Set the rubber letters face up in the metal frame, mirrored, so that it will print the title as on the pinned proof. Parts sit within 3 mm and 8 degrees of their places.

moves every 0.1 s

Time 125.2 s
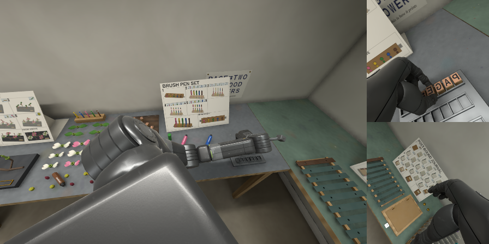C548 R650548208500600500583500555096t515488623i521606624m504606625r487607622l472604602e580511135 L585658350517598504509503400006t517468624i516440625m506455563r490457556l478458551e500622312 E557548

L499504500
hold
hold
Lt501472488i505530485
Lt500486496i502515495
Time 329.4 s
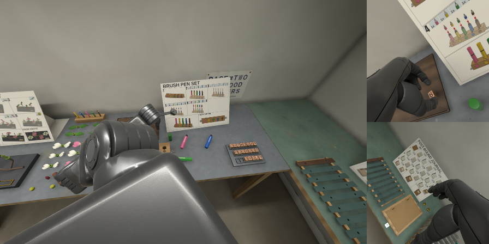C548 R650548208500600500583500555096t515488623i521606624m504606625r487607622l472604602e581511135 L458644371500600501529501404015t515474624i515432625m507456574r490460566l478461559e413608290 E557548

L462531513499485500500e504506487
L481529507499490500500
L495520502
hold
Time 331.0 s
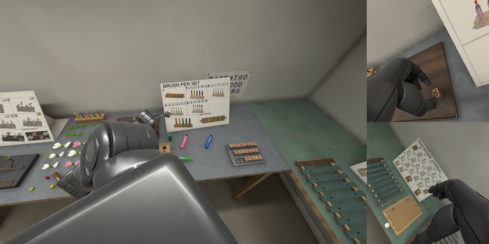C548 R650548208500600500583500555096t515488623i521606624m504606625r487607622l472604602e581511135 L451655374500600500540500408015t515474624i515432625m507456574r490460566l478461559e416611286 E557548

L501516500
L501513500
L501509501
hold
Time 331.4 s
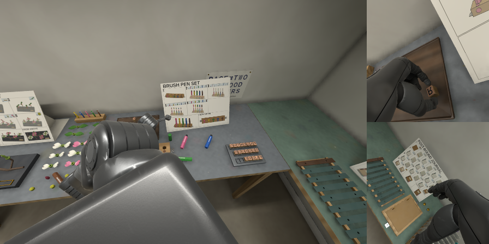C548 R650548208500600500583500555096t515488623i521606624m504606625r487607622l472604602e581511135 L451661374500600500540500408015t515474624i515432625m507456574r490460566l478461559e417613285 E557548

L500502501
hold
hold
L501499500
Lt500495500i500505500
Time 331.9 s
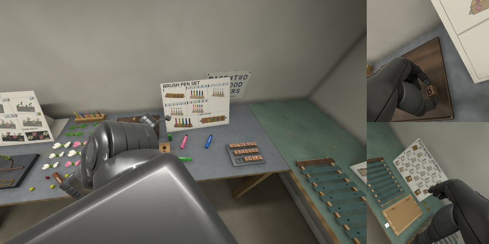C548 R650548208500600500583500555096t515488623i521606624m504606625r487607622l472604602e581511135 L451661374500600500540500408015t515474624i515432625m507456574r490460566l478461559e417613285 E557548

hold
L500500501500501500500t500495500i500506500
Lt500496500i500506500
Lt500500499i500501500
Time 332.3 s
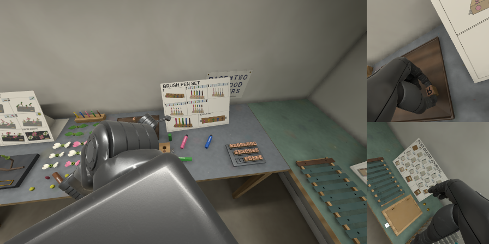C548 R650548208500600500583500555096t515488623i521606624m504606625r487607622l472604602e581511135 L451661374500600500539500408008t515470625i515437626m507456574r490460566l478461559e417613285 E557548

L501500500500501500500t501488496i502512496m500500499r500500499l501500499
L501494500t502475491i504524490m500500497r500500497l501500497
L501482500500500500500t504467486i506531485
L507467499500502500500m500500497r500500497l501500497e492492508
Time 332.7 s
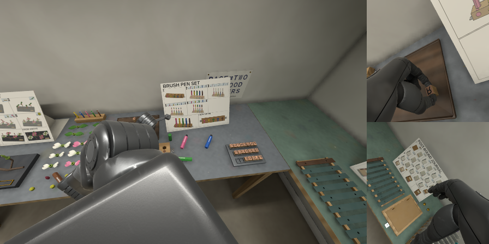C548 R650548208500600500583500555096t515488623i521606624m504606625r487607622l472604602e581511135 L451659374500600500539500408005t515467624i515439625m507456572r490460563l479461557e416612285 E557548

L519455494500508500500t504468486i506531485m500500497r500500497e488488512
L536456488500515500500m500500497l501499498e490488515
L552468481500521501500i506532484m500500497r500500497l500500498e496493517
L564482476499525501500e502497520
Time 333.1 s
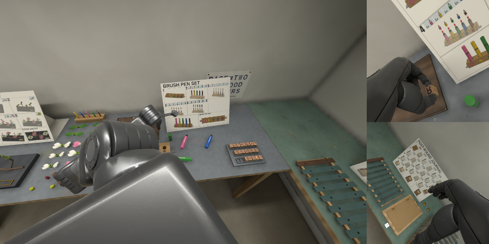C548 R650547208500600500583500555096t515488623i521606624m504606625r487607622l472604602e582511135 L463643369500600501522501403005t515467624i516439625m507456568r490460560l479460554e413608290 E557548

L569493475499529500500m500500497r500499497l500500498e505500523
L570497475499532500500e506499527
L569500475500535500500m500500497r500499498l500499498e507498531
L566500476500537499500
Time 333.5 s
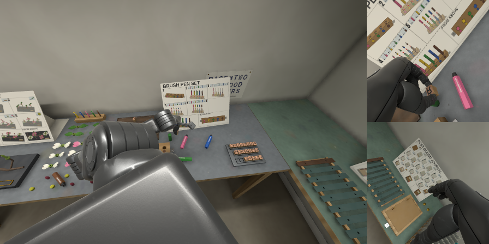C548 R650548208500600500583500555096t515488623i521606624m504606625r487607622l472604602e581511135 L492641358499600501475501403005t515467624i516439625m507456564r490459557l478460552e415608301 E557548

L564501477499539499500
L560500479499539499500m500499499r500499499l500499499
L557500480499539500500
L554500481499539499500
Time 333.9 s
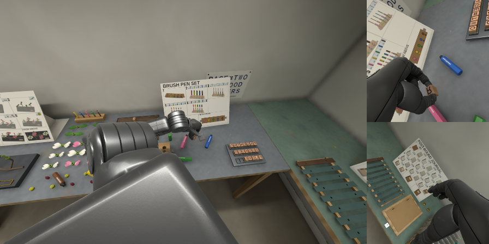C548 R650548208500600500583500555096t515488623i521606624m504606625r487607622l472604602e581511134 L515641350498600501431499428005t515467624i516439625m507455563r490458556l478459551e421605316 E557548

L552500482499539499500r499498499
L550500484500539499500
L547500484500539499500
L545499485500539499500
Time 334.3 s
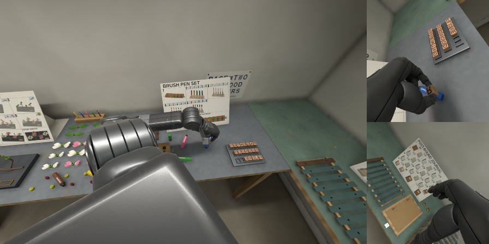C548 R650548208500600500583500555096t515488623i521606624m504606625r487607622l472604602e581511134 L533642342499600501404499472005t515467624i516439625m507455563r490457556l478458550e431601332 E557548

L544499485499539499500
L543499486499538499500
L542499486499538499500
L540499487499539499500
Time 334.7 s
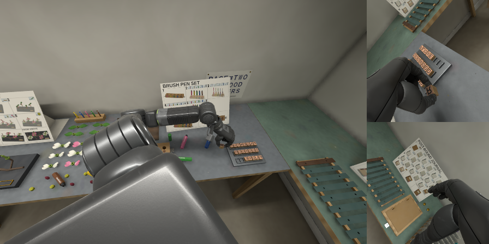C548 R650548208500600500583500555096t515488623i521606624m504606625r487607622l472604602e581511134 L547642337499600501401499516005t515467624i516439625m507455563r490457556l478458550e447601342 E557548

L540500487499540499500
L538501487499539499500
L536502486500538499500
L534505487500538499500
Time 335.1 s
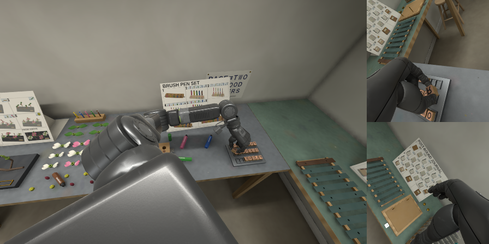C548 R650548208500600500583500555096t515488623i521606624m504606625r487607622l472604602e581511134 L563642331500600501427499569005t515467624i516439625m507455563r490457556l478458550e469604344 E557548

L533508488500538499500t506468486
L529512490500538499500
L524517491500537499500
L516519494500532500500
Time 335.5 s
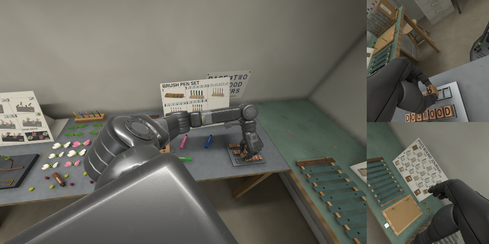C548 R650548208500600500583500555096t515488623i521606624m504606625r487607622l472604602e580511134 L574648327501600500470500595005t516467624i516439625m507455563r490457556l478458550e492603342 E557548

L509517496500525500500
L503511499500516500500
hold
L498500501
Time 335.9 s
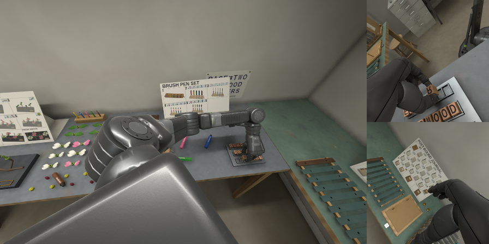C548 R650548208500600500583500555096t515488623i521606624m504606625r487607622l472604602e580511134 L576652327500600500488500599005t516467624i516439625m507455563r490457556l478458550e501601339 E557548

hold
hold
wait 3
L498499500
Lt504469485
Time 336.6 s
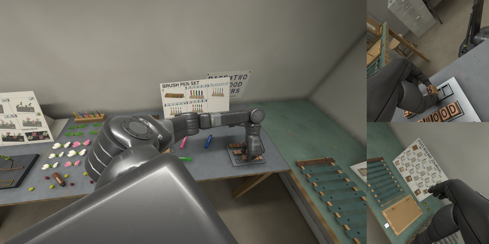C548 R650548208500600500583500555096t515488623i521606624m504606625r487607622l472604602e580511134 L576652327501600500488500599005t516467624i516439625m507455563r490457556l478458550e501602339 E557548

hold
hold
L498501501500501499500
L498504502499501499500
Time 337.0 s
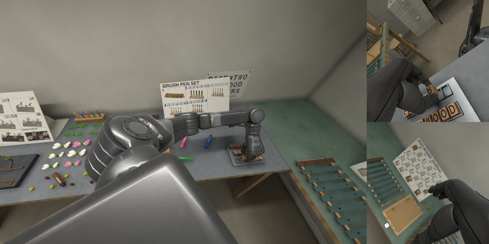C548 R650548208500600500583500555096t515488623i521606624m504606625r487607622l472604602e580511134 L576652327501600500488500599005t516467624i516439625m507455563r490457556l478458550e501602339 E557548

L499508502
L499509501
L499506500t503469486
hold
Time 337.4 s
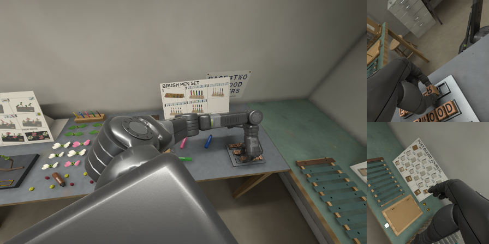C548 R650548208500600500583500555096t515488623i521606624m504606625r487607622l472604602e580511134 L575656327501600499489501599005t516467624i516439625m507455563r490457556l478458550e501602338 E557548

hold
hold
L499500500
L499501501
L499503501
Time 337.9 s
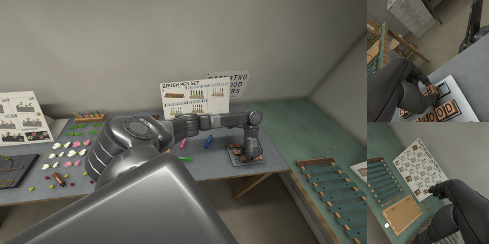C548 R650548208500600500583500555096t515488623i521606624m504606625r487607622l472604602e581511134 L576656327501600499489501599005t516467624i516439625m507455563r490457556l478458550e501603338 E557548

L499504501
L499505500
L499506500
L499505500
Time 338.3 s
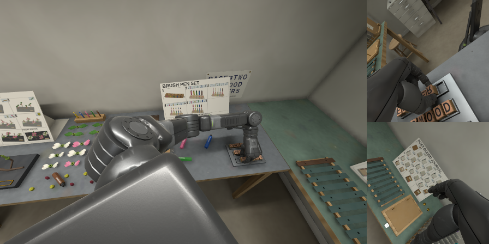C548 R650548208500600500583500555096t515488623i521606624m504606625r487607622l472604602e581511134 L576658327501600499489501599005t516467624i516439625m507455563r490457556l478458550e502603337 E557548

L499503500
hold
hold
Lt503478491i504523490
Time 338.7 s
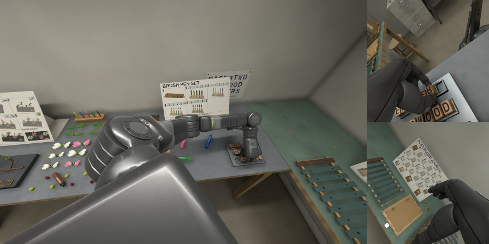C548 R650548208500600500583500555096t515488623i521606624m504606625r487607622l472604602e581511134 L576659327501600499489501599005t516467624i516439625m507455563r490457556l478458550e502603337 E557548

L499501500499499500500t501493498i501507498
Lt500501500i499499500
L497501500500499500500t499501500
Lt499501500i499498500
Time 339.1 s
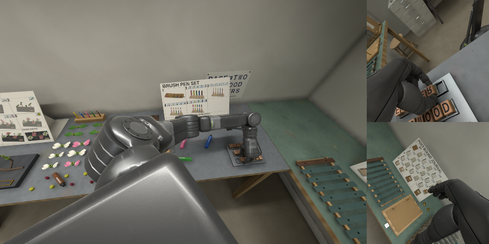C548 R650548208500600500583500555096t515488623i521606624m504606625r487607622l472604602e581511134 L576659327502600499487502599009t516470624i517437626m507455563r490457556l478458550e502603337 E557548

L498499500t500501500i499498500
L499498501500499500500t500505500i499495500m500501502r500501502l500501501
L499496501t499505500i498495500m500501505r500502504l500501503
L498488501500498500500i499497500m500500506r501503505l501502506
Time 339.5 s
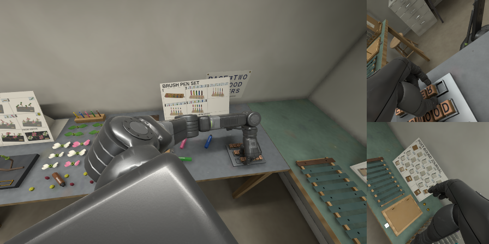C548 R650548208500600500583500555096t515488623i521606624m504606625r487607622l472604602e580511134 L576658327501600499486501599016t515474624i515432626m507456567r490458558l478460553e501603337 E557548

L496477502500496499500m499500506r500501506
L484464508500486498500t500500501m499500502r500500504l501500502
L469459515500476497500i500501500m500500502r500499503l500500502
L451465525501470497500t500499500m500500502r500500502l501501502
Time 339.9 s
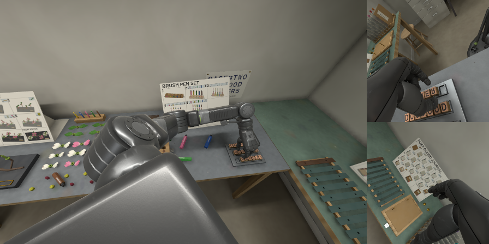C548 R650548208500600500583500555096t515488623i521606624m504606625r487607622l472604602e580511134 L568645331504600500465501594016t515475625i515431626m506456571r490459564l478461557e489603342 E557548

L441478529501468497500r500500502l501501503
L436490533501469498500m500500502l500500502
L435497533501469498500m500500502r500501501
L437499532501472499500
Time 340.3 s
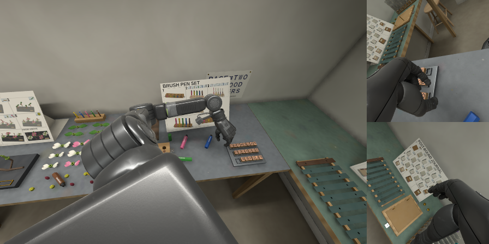C548 R650548208500600500583500555096t515488623i521606624m504606625r487607622l472604602e581511134 L548641342507600504434501575015t515474624i515432626m506456573r490459565l478461559e456598347 E557548

L440500530502474499500
L453499524502480499500m500500501
L468500516501487500500e465460501
L480500509500492500500
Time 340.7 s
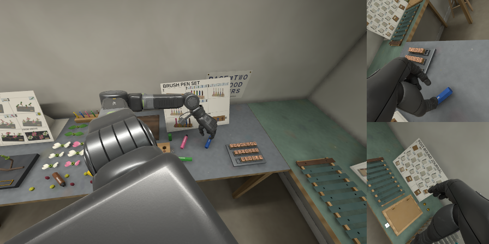C548 R650548208500600500583500555096t515488623i521606624m504606625r487607622l472604602e581512134 L528641352506599508415501553015t515474624i515432626m506456574r490460566l478461560e434582346 E557548

L482500509501493500500
L482500508501493500500
L482500508501493500500
L482500508500493500500e489472500
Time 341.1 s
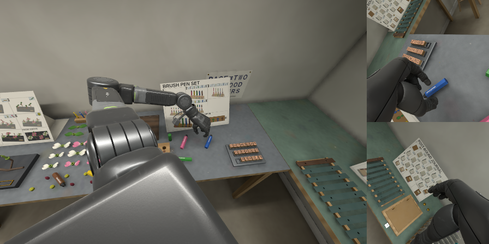C548 R650548208500600500583500555096t515488623i521606624m504606625r487607622l472604602e581512134 L521641355506599510410501544015t515474624i515432626m506456574r490460566l478461560e428569347 E557548

L480500508500493500500e484491491
L475500509500491500500e475516477
L470500511501490500500
L468500513502489500500
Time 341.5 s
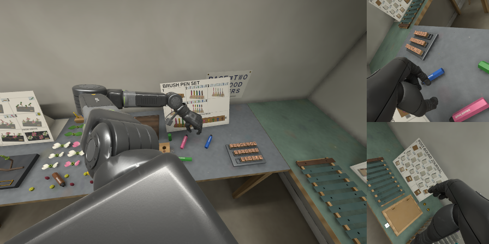C548 R650548208500600500583500555096t515488623i521606624m504606625r487607622l472604602e581512134 L513641358505599510406501535015t515474624i515432626m506456574r490460566l478461560e419571340 E557548

L465499514502488500500e473525462
L452499516501485501500e471534448
L439499519502482501500e473544433
L431500519502480501500e479543429
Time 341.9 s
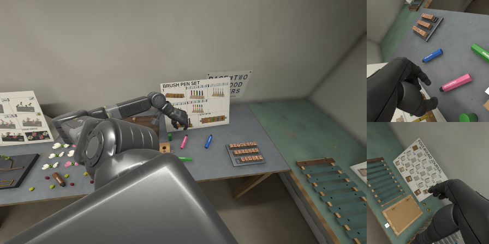C548 R650548208500600500583500555096t515488623i521606624m504606625r487607622l472604602e581512134 L491641365503599514401501513015t515474624i515432626m506456574r490460566l478461560e408584320 E557548

L430500517502480501500e488536436
L431500514501482501500e493526445
L430501512501483501500e499523452
L430501511501484501500e499513460
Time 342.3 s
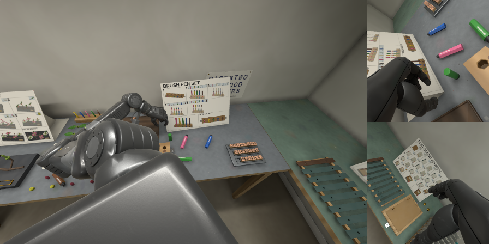C548 R650547208500600500583500555096t515488623i521606624m504606625r487607622l472604602e582511135 L464641371499599516401501488015t515474624i515432626m506456574r490460566l478461560e405596298 E557548

L429501510501485501500e503514466
L429500508501487501500e502509474
L430501507501488501500
L430502507501489501500
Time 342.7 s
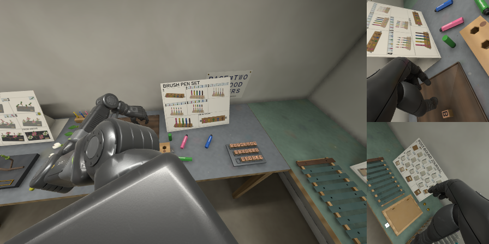C548 R650547208500600500583500555096t515488623i521606624m504606625r487607622l472604602e582511135 L435641373495598517404501471015t515474624i515432626m506456574r490460566l478461560e406599287 E557548

L431506507501490501500
L437516507501491501500
L447524506501492501500
L467528504501494501500
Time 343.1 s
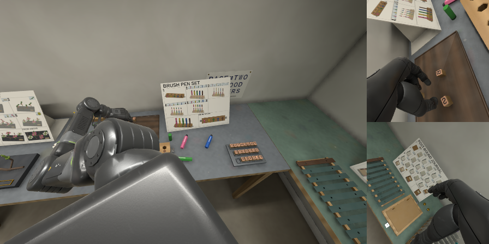C548 R650547208500600500583500555096t515488623i521606624m504606625r487607622l472604602e582511135 L412648375493598517409501460015t515474624i515432626m506456574r490460566l478461560e405598286 E557548

L485524502
L497515501500499501500
L500505501
hold
hold
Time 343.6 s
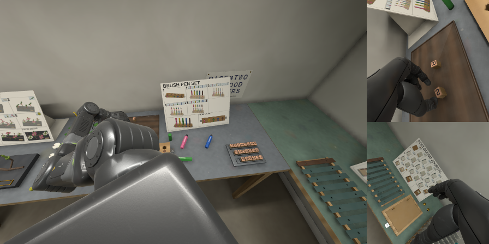C548 R650547208500600500583500555096t515488623i521606624m504606625r487607622l472604602e582511135 L409653376492598518409501458015t515474624i515432626m506456574r490460566l478461560e406600286 E557548

hold
hold
L502499500
L503499500
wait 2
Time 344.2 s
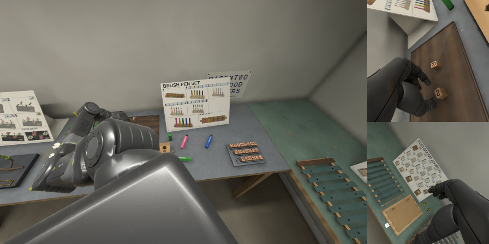C548 R650547208500600500583500555096t515488623i521606624m504606625r487607622l472604602e582511135 L410653376492598518409500458015t515474624i515432626m506456574r490460566l478461560e406600286 E557548

hold
L500505502
L500511503
L500515502
L501515501
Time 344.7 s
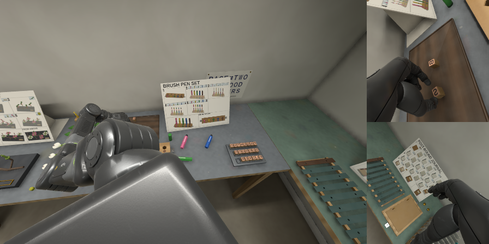C548 R650547208500600500583500555096t515488623i521606624m504606625r487607622l472604602e582511135 L410656376492598518409500458015t515474624i515432626m506456574r490460566l478461560e407602287 E557548

L500513500500499500500
L501509500
hold
hold
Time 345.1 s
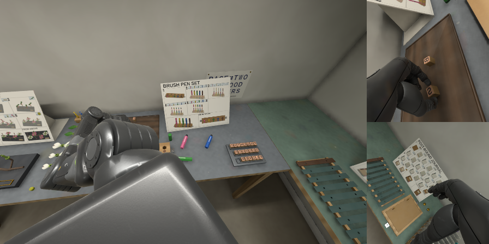C548 R650547208500600500583500555096t515488623i521606624m504606625r487607622l472604602e582511135 L410661376492598517410501457015t515474624i515432626m506456574r490460566l478461560e409603288 E557548

hold
Lt500498500i500504500
L500500500500501500500t500495500i500506500
Li500506500
L501499501t500496500i501507500
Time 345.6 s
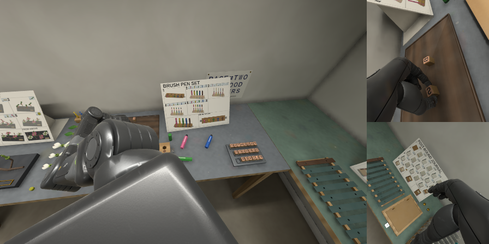C548 R650547208500600500583500555096t515488623i521606624m504606625r487607622l472604602e582511135 L410661376493598518409501458009t515470624i515437626m506456574r490460566l478461560e409603288 E557548

L501499501500501501500t500501500i500502499
L501497501t501488496i502513495m500500499r500500499l501500499
L501488500500500500500t503475491i504524490m500500497r500500497l501500497
L503475500500499500500t504466485i506531485
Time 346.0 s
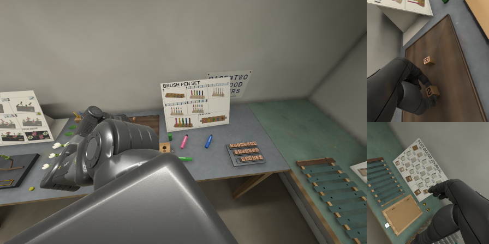C548 R650547208500600500583500555096t515488623i521606624m504606625r487607622l472604602e582511135 L410660376492598518409500459007t515469624i516440625m506456573r490460565l479461558e408602288 E557548

L513461500500501500500m500500497r500500497l501500497
L527453499500504500500m500500497r500500497
L546460499500507500500t504468486m500500497l501500498
L561474499500509500500m500500497r500500497l500500498
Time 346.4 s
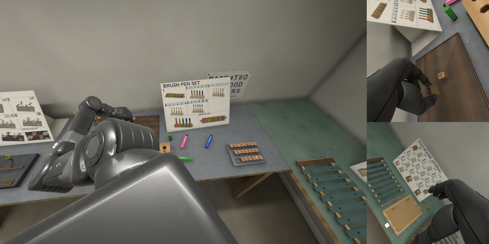C548 R650547208500600500583500555096t515488623i521606624m504606625r487607622l472604602e582511135 L419644376493598518407500462006t515468624i516440625m507456569r490460561l479461555e405599286 E557548

L571488500499511500500
L573495500499512499500m500500497r500499497l500500498
L573498499500513499500
L572499498500513499500m500500497l500499498
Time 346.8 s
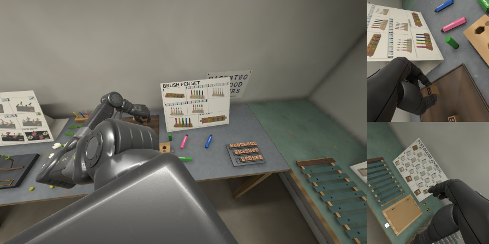C548 R650547208500600500583500555096t515488623i521606624m504606625r487607622l472604602e582511135 L446641376496598519403500477006t515468624i516440625m507456566r490460558l479461553e407600291 E557548

L573499497500515500500
L573499495500516500500m500499497r499499499l500499499
L572499492500517499500
L571500489500518499500
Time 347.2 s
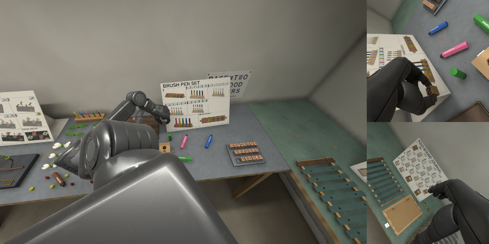C548 R650547208500600500583500555096t515488623i521606624m504606625r487607622l472604602e581511135 L474641374499598519400500498006t515468624i516440625m507455563r490459557l478460551e411602303 E557548

L571500485500519499500r500498499l500499499
L570499481500520500500
L569499478500521499500
L568499475500523499500
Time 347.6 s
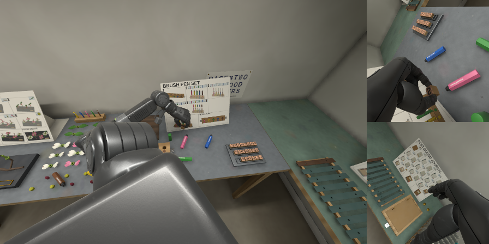C548 R650547208500600500583500555096t515488623i521606624m504606625r487607622l472604602e581511134 L501641367504598519403499524006t515468624i516440625m507455562r490457556l478459551e419603318 E557548

L567499472500524499500
L565499469500525499500
L564500466500526499500
L563500463500527499500e555513524
